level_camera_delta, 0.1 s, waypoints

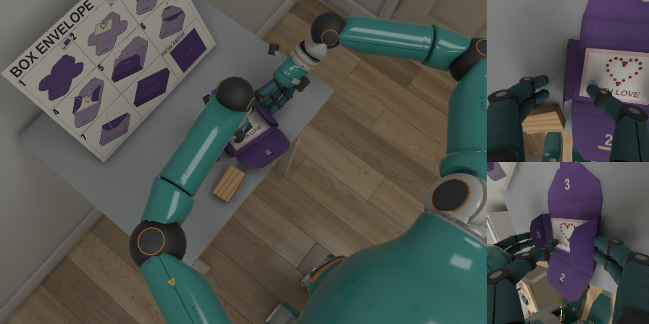R 42 890 407, -56 73 -39, 59 68 43, 73, tips 0 -46 145, 12 44 147, -12 44 147. L -42 922 320, -11 99 -8, 79 14 60, 53, tips 0 35 145, 12 -34 147, -12 -35 147. Base. Camera 1748, 0 96 29, 100 0 0

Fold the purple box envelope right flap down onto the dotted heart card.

R481488524496501497499t500500500i500500500m500500500 L500504500500500500505t500505501i500500500 B500500500
